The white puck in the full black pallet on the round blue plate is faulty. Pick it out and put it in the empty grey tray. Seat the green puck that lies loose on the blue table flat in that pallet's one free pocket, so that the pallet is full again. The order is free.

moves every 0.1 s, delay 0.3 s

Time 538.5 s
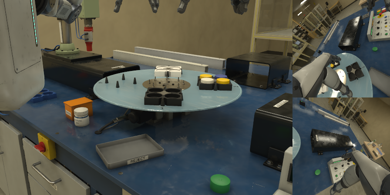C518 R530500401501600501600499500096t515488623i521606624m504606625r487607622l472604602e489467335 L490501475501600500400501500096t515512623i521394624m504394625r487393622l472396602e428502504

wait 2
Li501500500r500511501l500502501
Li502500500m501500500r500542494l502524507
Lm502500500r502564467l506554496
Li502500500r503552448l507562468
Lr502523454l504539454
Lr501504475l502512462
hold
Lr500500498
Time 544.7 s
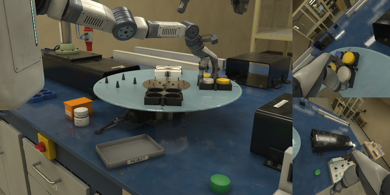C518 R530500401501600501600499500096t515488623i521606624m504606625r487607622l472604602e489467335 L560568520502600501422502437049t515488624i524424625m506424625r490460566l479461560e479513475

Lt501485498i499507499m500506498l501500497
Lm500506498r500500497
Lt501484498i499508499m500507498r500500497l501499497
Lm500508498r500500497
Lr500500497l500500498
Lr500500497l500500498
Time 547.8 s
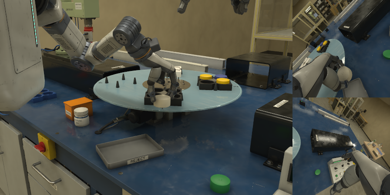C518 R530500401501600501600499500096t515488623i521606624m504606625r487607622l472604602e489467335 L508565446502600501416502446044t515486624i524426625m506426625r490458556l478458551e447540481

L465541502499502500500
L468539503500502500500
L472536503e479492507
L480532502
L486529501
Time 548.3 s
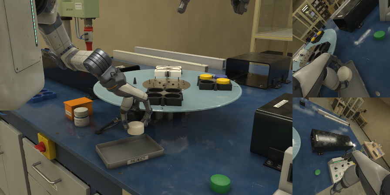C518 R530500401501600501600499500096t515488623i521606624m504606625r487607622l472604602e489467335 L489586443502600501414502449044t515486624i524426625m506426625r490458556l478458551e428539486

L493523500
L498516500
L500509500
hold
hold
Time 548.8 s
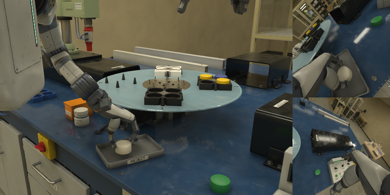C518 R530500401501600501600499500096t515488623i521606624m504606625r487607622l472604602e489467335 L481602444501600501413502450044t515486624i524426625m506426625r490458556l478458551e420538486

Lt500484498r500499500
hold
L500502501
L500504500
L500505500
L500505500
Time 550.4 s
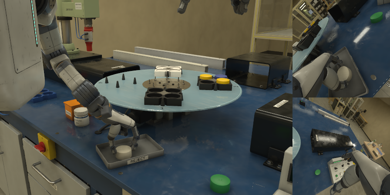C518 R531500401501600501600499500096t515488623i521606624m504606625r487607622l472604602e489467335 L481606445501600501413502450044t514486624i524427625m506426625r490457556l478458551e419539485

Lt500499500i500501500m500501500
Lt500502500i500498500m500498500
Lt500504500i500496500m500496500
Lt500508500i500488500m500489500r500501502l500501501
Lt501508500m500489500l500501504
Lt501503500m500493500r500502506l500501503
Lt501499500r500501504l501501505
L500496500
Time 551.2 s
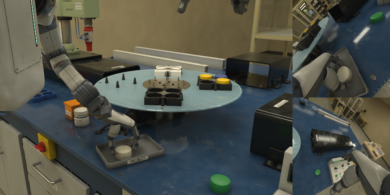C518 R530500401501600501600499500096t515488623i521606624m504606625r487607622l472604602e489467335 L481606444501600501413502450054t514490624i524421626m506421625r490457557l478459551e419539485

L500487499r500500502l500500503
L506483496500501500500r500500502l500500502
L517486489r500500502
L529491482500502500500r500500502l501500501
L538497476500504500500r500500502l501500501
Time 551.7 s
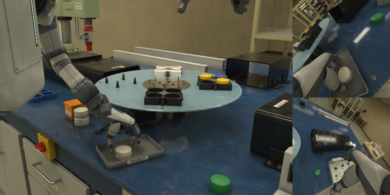C518 R530500401501600501600499500096t515488623i521606624m504606625r487607622l472604602e489467335 L481603444501600501414502450063t515493624i524414626m506414625r490459562l478460557e419539486

L544500474500505500500
L548500472500505500500e538518471
L548500472500505500500r500501501l500501501e539512472
L549499473500505499500e539508471
L549499473500505499500e538504470
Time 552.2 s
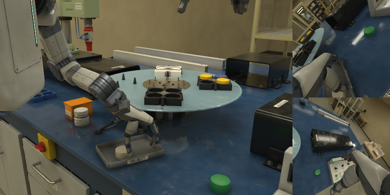C518 R530500401501600501600499500096t515488623i521606624m504606625r487607622l472604602e489467335 L497599434501600501411501455063t515492624i524414626m506414625r490459565l479460559e431548476

L548499473500505499500e537500470
L547499474499505499500
L546499475499505499500
L541499477500504500500
L535500481500503499500
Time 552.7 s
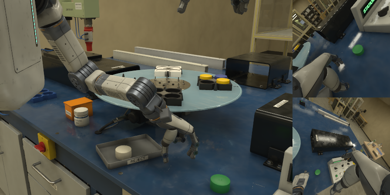C518 R530500401501600501600499500096t515488623i521606624m504606625r487607622l472604602e489467335 L524599419501600501407502463063t515492624i524414626m506414625r490460566l479461560e452552459

L528502485
L518506491
L510507495500500500500
L504505498
hold
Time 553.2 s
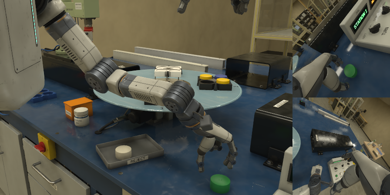C518 R530500401501600501600499500096t515488623i521606624m504606625r487607622l472604602e489467335 L545599408501600501405502469063t515492624i524414626m506414625r490460566l479461560e467547444

hold
hold
hold
L500501500
L499503499
L499504498500500499500
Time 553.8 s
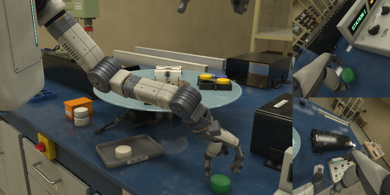C518 R530500401501600501600499500096t515488623i521606624m504606625r487607622l472604602e489467335 L548601406501600501405501469063t515492624i524414626m506414625r490460566l479461560e469546441

L499505498
L499506499
L500506500
L500505500
L500505500
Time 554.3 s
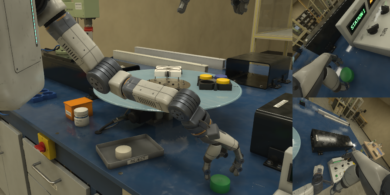C518 R530500401501600501600499500096t515488623i521606624m504606625r487607622l472604602e489467335 L547602406502600501405502469063t515492624i524414626m506414625r490460566l479461560e469547440

L500506500
L500506500
L500504500
L500502500
hold
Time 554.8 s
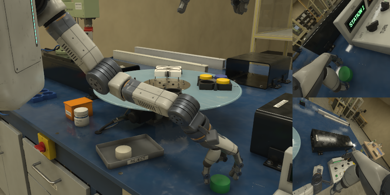C518 R530500401501600501600499500096t515488623i521606624m504606625r487607622l472604602e489467335 L547606406502600501405502469063t515492624i524414626m506414625r490460566l479461560e468547439

hold
Lt500489500i500510500m500511500
Lt500488500i500512500m500512500
Lt500489500i500511500
Lt500496499i499501499m500501499r500500499l500500499
Lt501491499i499501500m500502499r500500498l501499498
Lt501486498i499504499m500505498r500500497l501500497
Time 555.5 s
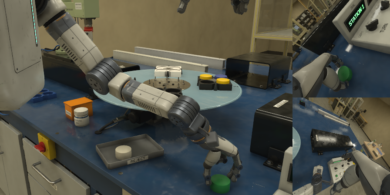C518 R530500401501600501600499500096t515488623i521606624m504606625r487607622l472604602e489467335 L547606406502600501405502469048t515485624i524421626m506422626r490460566l479461560e468547439

Li499506499r500500497l501499497
Lt501486498i499509499m500509498r500500497
Lr500500497l501500497
Lr500500497l500500498
Ll500500498
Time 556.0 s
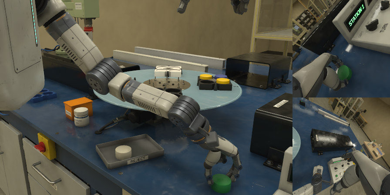C518 R530500401501600501600499500096t515488623i521606624m504606625r487607622l472604602e489467335 L547606406502600501405502469045t515482624i524422625m506423625r490460563l479461557e468547439

L500496500r500499497l500500498
L501488502
L502481508t500485498i500507499r500499498l500499498
L505476516
L508474526500498500500e504494522
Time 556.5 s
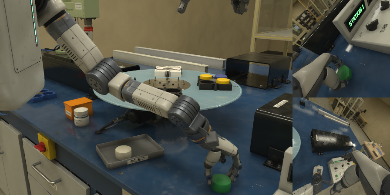C518 R530500401501600501600499500096t515488623i521606624m504606625r487607622l472604602e489467335 L547606406502600501405502469044t515483624i524423625m506424625r490460559l479460554e468547439

L511471534500497500500r500499499l500499499e506491525
L512469538500496500500
L512467540500495500500
L512468540500495500500t501485497r499499499
L513467541500495500500
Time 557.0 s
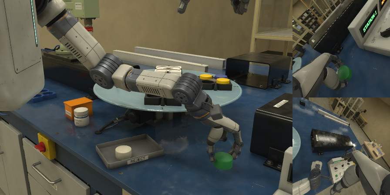C518 R530500401501600501600499500096t515488623i521606624m504606625r487607622l472604602e489467335 L551593416503600501406503467044t514483625i524423625m506424625r490459557l478459552e470545448

L512468541500495501500
L512468542500495501500
L511470543500495500500
L510472545500495500500
L509475548500495500500e503482519
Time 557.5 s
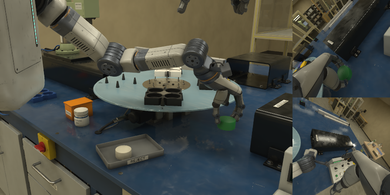C518 R530500401501600501600499500096t515488623i521606624m504606625r487607622l472604602e489467335 L557575439502600500409502458044t515483624i524423625m506424625r490458556l478459551e473538459

L507478549501495500500e502482519
L505481551501495500500
L503485551500495500500
L501490552500495499500
L499495554500495499500
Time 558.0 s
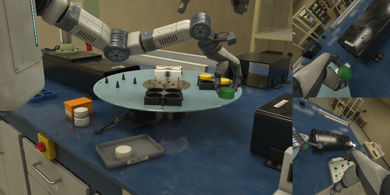C518 R530500401501600501600499500096t515488623i521606624m504606625r487607622l472604602e489467335 L562560464502600501413502450044t515483624i524423625m506424625r490458556l478459551e475529469

L497499553500495500500
L495501553501495500500
L494503552501495500500
L494504550501496500500
L496505542500498499500
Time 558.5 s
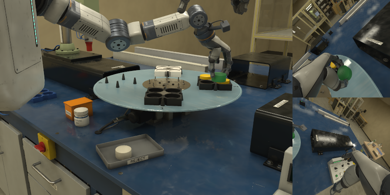C518 R530500401501600501600499500096t515488623i521606624m504606625r487607622l472604602e489467335 L562555493502600500419502442044t515483624i524423625m506424625r490458556l478459551e474522476

L497509535
L498512524501499500500
L499514510
L500512502
hold
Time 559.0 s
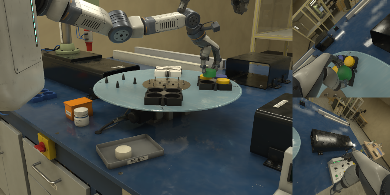C518 R530500401501600501600499500096t515488623i521606624m504606625r487607622l472604602e489467335 L559558518502600500422502438044t515483624i524423625m506424625r490458556l478459551e475515479

hold
L501500499
hold
hold
hold
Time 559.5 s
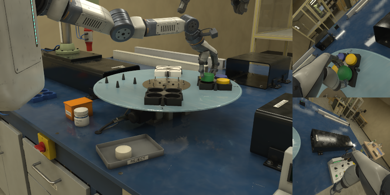C518 R530500401501600501600499500096t515488623i521606624m504606625r487607622l472604602e489467335 L559563520502600501422502437044t515483624i524423625m506424625r490458556l478459551e477515478

L499501500
L499503500
L499504500
L500504499
L500505499
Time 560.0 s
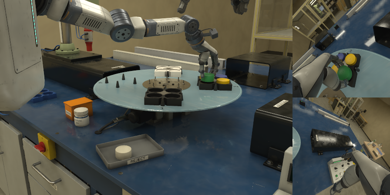C518 R530500401501600501600499500096t515488623i521606624m504606625r487607622l472604602e489467335 L559563520502600501422502437044t515483624i524423625m506424625r490458556l478459551e477515478

L500505500t502485498i499507499m500507499r500499500
L500505500
L500504500
L500505500
L500505500
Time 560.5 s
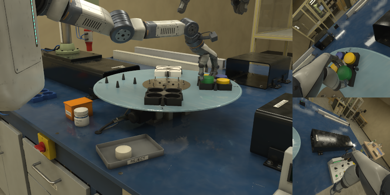C518 R530500401501600501600499500096t515488623i521606624m504606625r487607622l472604602e489467335 L559566520502600501422502437044t515483624i524423625m506424625r490457556l478459551e477516477

L500504500
L500504500
L500504500
L500500500
hold
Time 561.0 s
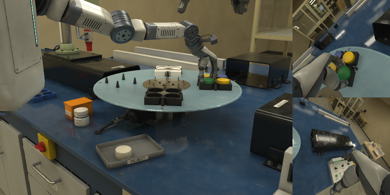C518 R530500401501600501600499500096t515488623i521606624m504606625r487607622l472604602e489467335 L559568520502600501422502437044t515483624i524423625m506424625r490457556l478459551e477516477

hold
hold
hold
hold
Lt501487498i499506499m500506499
Lt500495500i500503500m500503500
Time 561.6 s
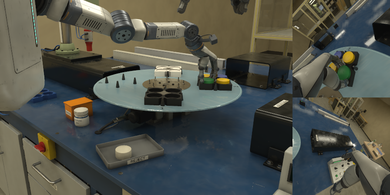C518 R530500401501600501600499500096t515488623i521606624m504606625r487607622l472604602e489467335 L559568520502600501422502437045t515483625i524423625m506424626r490457556l478459551e477516477

Lt500501500i500499500m500499500
Lt500503500i500497500m500497500
Lt500504500i500495500m500495500
Lt500507500i500493500m500493500r500502503l500500502
Lt500505500i500496500m500495500r500503504l500501503
Lt500504500r500502506l501502506
Lt500501500r500500504
L500495500t500499500r500500503l500500503
L500488500m500501500r500500502l500500502
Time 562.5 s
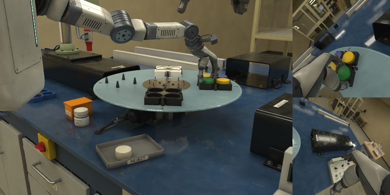C518 R530500401501600501600499500096t515488623i521606624m504606625r487607622l472604602e489467335 L559568520502600501422502437058t515490625i524416626m506417626r490459559l478459553e477516477

L498480499r500500502l500500502
L496475497r500500502
L488474493499500500500r500500502
L480474488l501500501
L476478485
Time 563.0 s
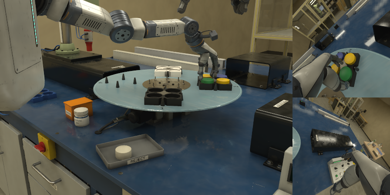C518 R530500401501600501600499500096t515488623i521606624m504606625r487607622l472604602e489467335 L559563520502600501422502437058t515490625i524416626m506417626r490460564l478461558e476516478

L476481485
L479485487
L484489489
L490493493
hold
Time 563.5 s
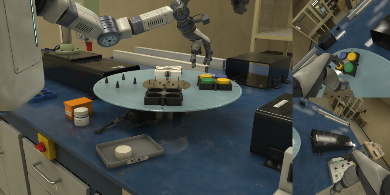C518 R530500401501600501600499500096t515488623i521606624m504606625r487607622l472604602e489467335 L549550513503600501422503437058t515490625i524416626m506417626r490460566l479461560e463521487

hold
hold
hold
hold
hold
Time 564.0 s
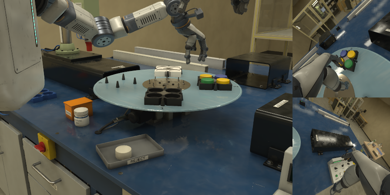C518 R530500401501600501600499500096t515488623i521606624m504606625r487607622l472604602e489467335 L544547510502600501422502437058t515490625i524416626m506417626r490460566l479461560e459521489

hold
hold
hold
hold
hold
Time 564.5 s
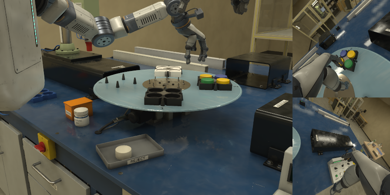C518 R530500401501600501600499500096t515488623i521606624m504606625r487607622l472604602e489467335 L544547510502600501422502437058t515490625i524416626m506417626r490460566l479461560e459521489

hold
hold
hold
hold
hold
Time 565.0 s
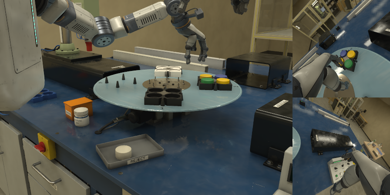C518 R530500401501600501600499500096t515488623i521606624m504606625r487607622l472604602e489467335 L544547510502600501422502437058t515490625i524416626m506417626r490460566l479461560e459521489

done
